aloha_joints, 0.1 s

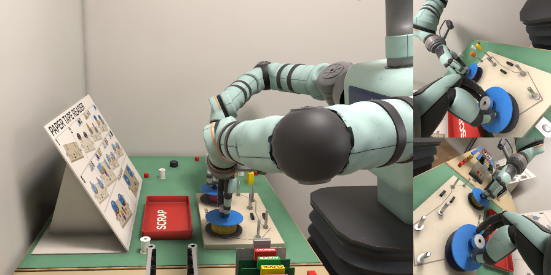R joints 62 82 -64 126 103 -48 -3, 410 -185 72, 0 -1 -100, 33 94 -1, 31, tips 8 18 104, 21 61 105, 3 63 105. L joints 89 47 -84 110 107 -48 -5, 410 -14 73, 1 1 -100, 9 100 1, 30, tips 16 -18 104, 16 -62 105, 3 -60 105. Torso joints 205. Base. Camera 530 802 438, -9 -97 -25, -100 8 3
[1.556, 0.816, -1.464, 1.923, 1.868, -0.846, -0.093, 0.37, 0.016, -0.018, 0.104, 0.016, -0.062, 0.105, 0.003, -0.060, 0.105, 1.088, 1.430, -1.124, 2.204, 1.796, -0.842, -0.052, 0.39, 0.008, 0.018, 0.104, 0.021, 0.061, 0.105, 0.003, 0.063, 0.105, 0.205, 0.000, 0.000, 0.000]

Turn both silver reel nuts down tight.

[1.600, 0.843, -1.531, 2.069, 1.384, -0.823, 0.682, 0.38, 0.014, -0.017, 0.104, 0.017, -0.061, 0.105, 0.003, -0.061, 0.105, 1.112, 1.332, -1.092, 2.029, 2.245, -1.110, -0.630, 0.40, 0.013, 0.017, 0.104, 0.019, 0.061, 0.105, 0.003, 0.062, 0.105, 0.205, 0.000, 0.000, 0.000]
